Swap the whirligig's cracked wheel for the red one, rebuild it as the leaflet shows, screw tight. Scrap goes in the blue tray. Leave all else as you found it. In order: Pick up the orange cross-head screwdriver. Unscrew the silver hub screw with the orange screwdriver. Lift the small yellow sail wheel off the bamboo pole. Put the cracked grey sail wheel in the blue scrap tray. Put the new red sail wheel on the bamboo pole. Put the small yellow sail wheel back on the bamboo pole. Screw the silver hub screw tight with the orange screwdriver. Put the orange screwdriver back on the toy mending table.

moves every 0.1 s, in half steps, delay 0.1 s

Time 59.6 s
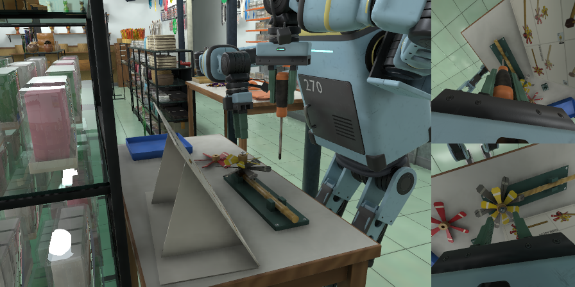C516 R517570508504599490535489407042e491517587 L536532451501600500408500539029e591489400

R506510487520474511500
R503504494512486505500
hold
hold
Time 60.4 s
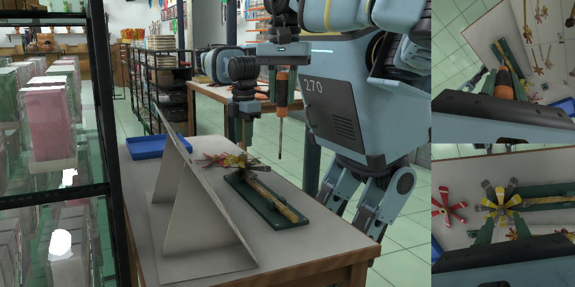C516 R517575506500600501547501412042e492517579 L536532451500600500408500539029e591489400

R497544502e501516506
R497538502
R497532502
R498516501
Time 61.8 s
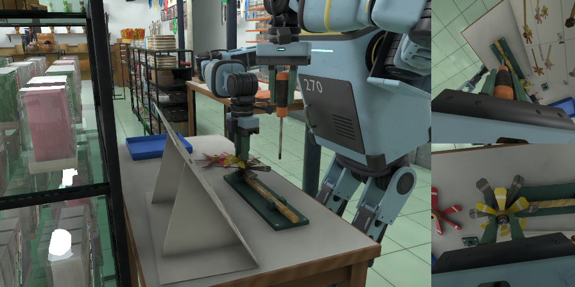C516 R516584507500600500547500412025e492520579 L536532451500600500408500539029e591489400

R500480500
hold
hold
hold
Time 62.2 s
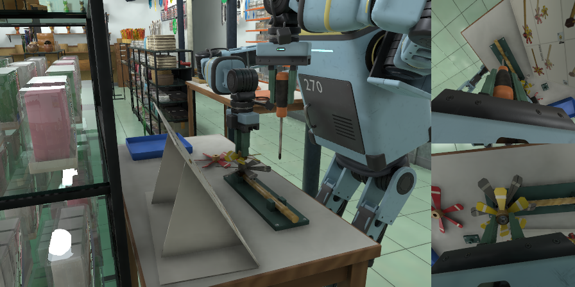C516 R516581507500600500547500412025e492519579 L536532451500600500408500539029e591489400

R499474503
R498452508
R489464541
R480492578
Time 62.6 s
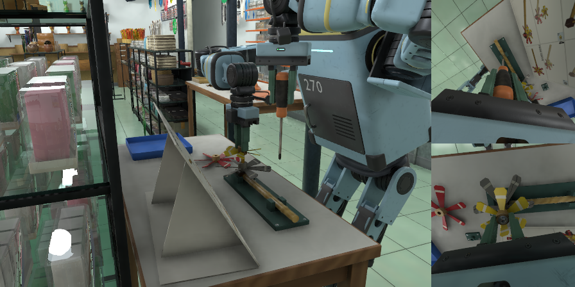C516 R516575508500600500547500412025e491515584 L536532451500600500408500539029e591489400

R473510598
R472516601
R474518600
R474520600
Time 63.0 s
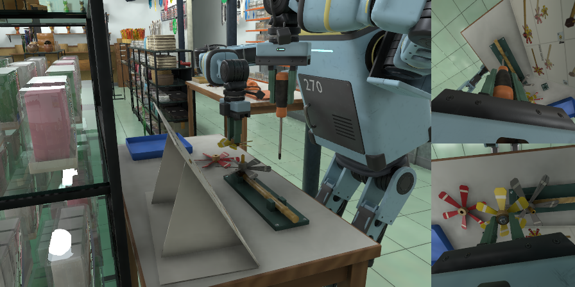C516 R510577530500600499547499412025e491517607 L536532451500600500408500539029e591489400

R472520601e524496606
R472520601
R472518601
R472518601
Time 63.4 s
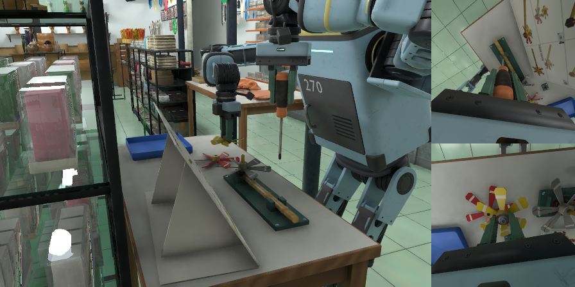C516 R505581552500600499547499412025e499516631 L536532451500600500408500539029e591489400

R472518601
R472518601501500502500
R474518600
R474520600
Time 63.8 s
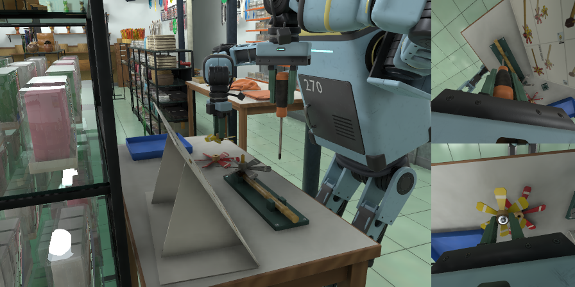C516 R499585575500600499547499412025e513516652 L536532451500600500408500539029e591489400

R473522598
R475528593
R481542564
R491554533
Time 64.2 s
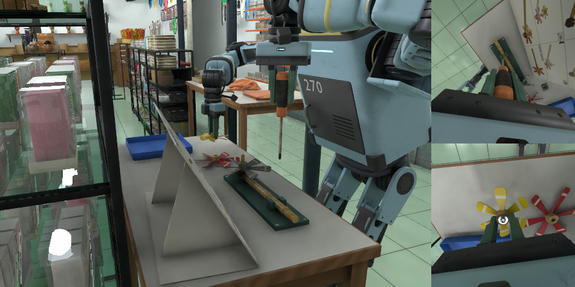C516 R494591595500600499547499412025e525515663 L536532451500600500408500539029e591489400

R495550512e494508494
R498536501e491506492
R499518498e492500493
Re495498496
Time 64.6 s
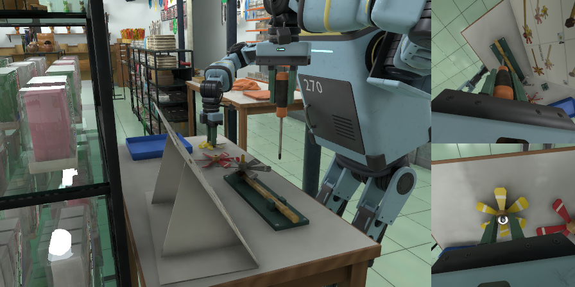C516 R493600598500600500547500412025e524516662 L536532451500600500408500539029e591489400

hold
R501504502
R501504502500500500517
hold
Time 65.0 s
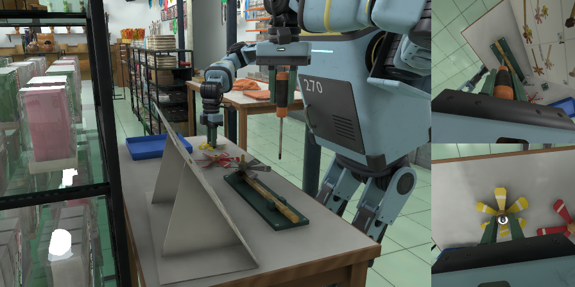C516 R493600598500600499547499412026e524515662 L536532451500600500408500539029e591489400

hold
hold
hold
hold
R500476500
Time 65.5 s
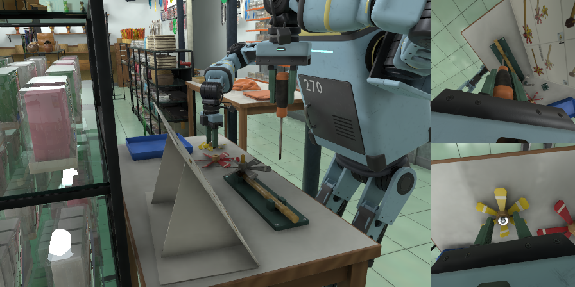C516 R493601598500600499547500412042e524516662 L536532451500600500408500539029e591489400

R500448500
R501424495
R504414486
R513428458502496499500
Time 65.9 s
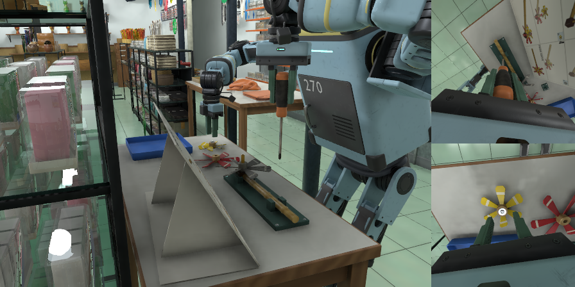C516 R493586597500600499547500412042e526512664 L536532451500600500408500539029e591489400

R520452426502494499500
R523476406500492500500
R524492401500492500500
R528498399499492498500e427506420
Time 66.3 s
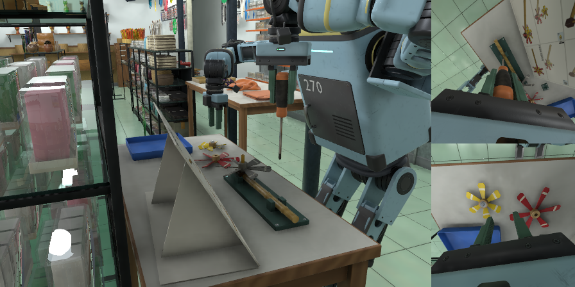C516 R498579578500600500552500415042e513513653 L536532451501600500408500539029e591489400

R528498399499492498500e432504412
R526498400500492500500e437506407
R529500401500492500500e444508403
R529500401500492500500e451508399
